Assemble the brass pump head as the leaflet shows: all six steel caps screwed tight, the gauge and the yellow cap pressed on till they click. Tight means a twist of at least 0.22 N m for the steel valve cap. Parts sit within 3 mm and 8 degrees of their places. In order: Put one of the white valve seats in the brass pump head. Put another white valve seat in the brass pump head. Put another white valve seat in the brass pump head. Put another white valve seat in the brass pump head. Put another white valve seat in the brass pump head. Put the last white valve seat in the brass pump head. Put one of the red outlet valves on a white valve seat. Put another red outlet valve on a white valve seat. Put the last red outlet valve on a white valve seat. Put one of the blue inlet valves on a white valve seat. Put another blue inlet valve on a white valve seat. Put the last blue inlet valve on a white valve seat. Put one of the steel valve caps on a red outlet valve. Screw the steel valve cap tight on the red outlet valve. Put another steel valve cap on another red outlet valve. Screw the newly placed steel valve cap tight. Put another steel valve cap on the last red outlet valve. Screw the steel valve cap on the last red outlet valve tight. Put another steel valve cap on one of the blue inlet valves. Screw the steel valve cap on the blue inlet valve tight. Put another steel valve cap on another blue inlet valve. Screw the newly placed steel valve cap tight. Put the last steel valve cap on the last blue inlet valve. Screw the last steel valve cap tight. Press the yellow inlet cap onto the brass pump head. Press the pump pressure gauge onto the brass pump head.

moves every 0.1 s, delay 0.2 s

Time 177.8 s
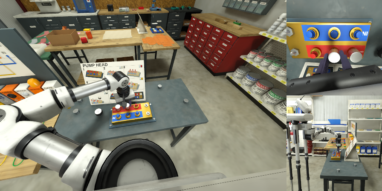C549 R472634339501600500401501483033e411559273 E493550

R500500499501562501500
R500500499501562501500
R500500499501562501500
R500500499501562501500
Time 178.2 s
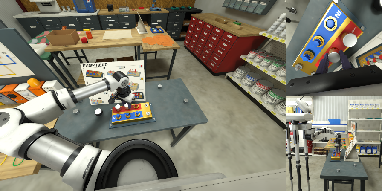C549 R472634339501600500425501566033e411562273 E493550

R499500499501562501500
R499500499501562501500
R499500499501562501500
R499500499502562501500
